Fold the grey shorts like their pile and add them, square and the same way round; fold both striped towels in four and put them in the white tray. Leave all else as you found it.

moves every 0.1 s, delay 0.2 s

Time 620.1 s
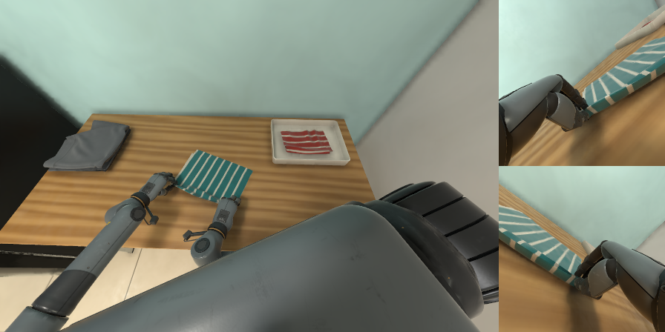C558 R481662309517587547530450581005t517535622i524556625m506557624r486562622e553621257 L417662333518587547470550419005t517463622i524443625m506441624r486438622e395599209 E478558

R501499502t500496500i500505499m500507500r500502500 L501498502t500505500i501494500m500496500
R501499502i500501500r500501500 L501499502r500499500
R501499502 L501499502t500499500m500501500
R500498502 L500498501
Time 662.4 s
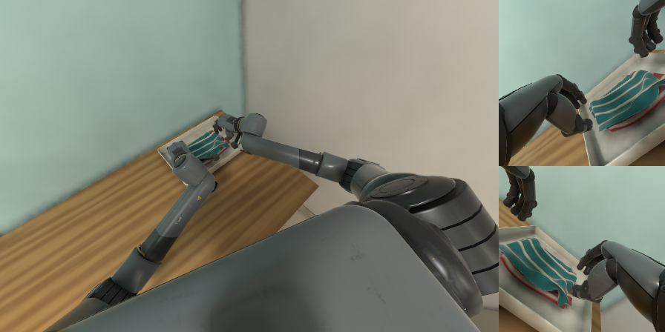C558 R472634381475594522429466562032t517523623i526571624m506571624r485571621e576598306 L436633347480594527556533425032t517477623i526429625m506429624r485429621e423615235 E478558

R504489500497499497500e502490508 L500490496497499498500
L500495498
hold
L499500500500500500500
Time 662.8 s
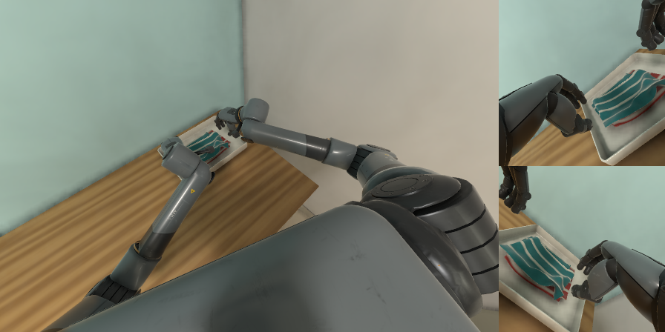C558 R475627380481597516427475563032t517523623i526571624m506571624r485571621e579591311 L436626344485597520558525422032t517477623i526429625m506429624r485429621e423615237 E478558

hold
R500500501t500497500i500503500m500503500r500503500
R499501502500499499500 L500500500
R497502502501496498500
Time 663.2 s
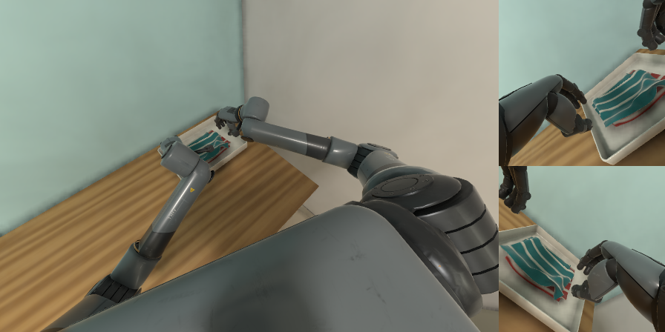C558 R475627380481597516427475564032t517523623i526571624m506571624r485571621e579591312 L436626344485597520558524422032t517477623i526429625m506429624r485429621e424615237 E478558

R495504503502493498500
R493506506503491497500
R491509507503489496500
R490510506503488496500
